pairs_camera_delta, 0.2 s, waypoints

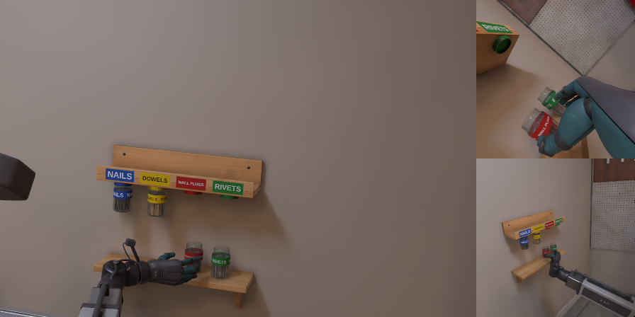R -159 297 1855, 41 -14 90, 91 13 -39, 72, tips 15 4 122, 21 91 122, 3 91 123, -13 91 120, -28 91 103. Base. Camera 1588, 7 -98 -17

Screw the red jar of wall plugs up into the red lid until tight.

position x=+5 y=-3 z=+10 rotation rx=+0.0 ry=-0.1 rz=+0.4 grip=+1 thumb thumb_x=+0 thumb_y=+0 thumb_z=+0 index index_x=+0 index_y=+0 index_z=+0 middle middle_x=+0 middle_y=+0 middle_z=+0 ring ring_x=+0 ring_y=+0 ring_z=+0 little little_x=+0 little_y=+0 little_z=+0 | base forward=+0 left=+0 turn_left=+0.0
